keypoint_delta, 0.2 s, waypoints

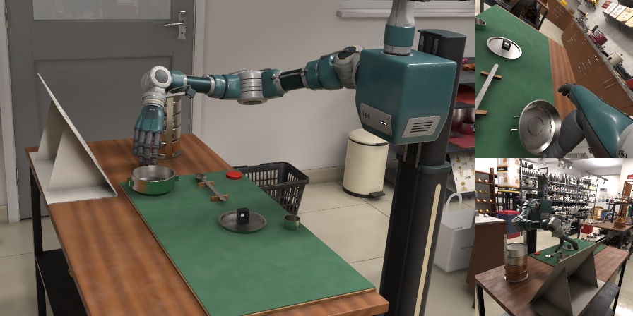R -197 624 1690, 0 100 -4, -3 -4 -100, 96, tips 15 -29 113, 22 122 113, 4 123 115, -13 123 111, -29 118 92. Base. Camera 737, 2 34 94, 100 -5 0

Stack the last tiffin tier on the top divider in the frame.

R501522498497500498500498498t500501500i500500500m500500500r500500500l500501499 B500500500
